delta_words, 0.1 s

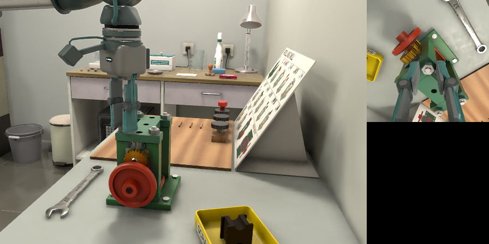R -101 172 586, 0 100 0, -69 0 73, 25. Base. Camera 336, 1 28 96, 100 -3 0

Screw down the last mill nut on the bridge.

R right 0 ccw 35
